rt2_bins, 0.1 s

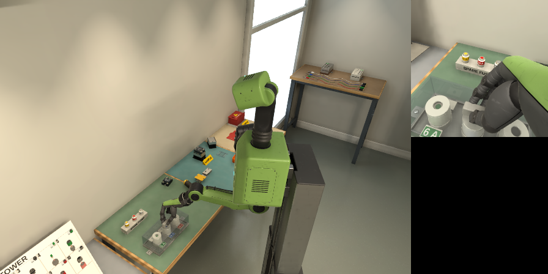R 428 -125 91, 21 39 -90, 88 -48 0, 7, tips 15 34 124, 25 56 126, 5 57 124, -10 41 60. Base. Camera 173 890 1219, 6 -84 -53, -100 -8 2

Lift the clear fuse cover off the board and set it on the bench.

0 128 129 130 128 128 128 255 128 128 128 128 128 128 128 128 128 128 129 127 128 128 128
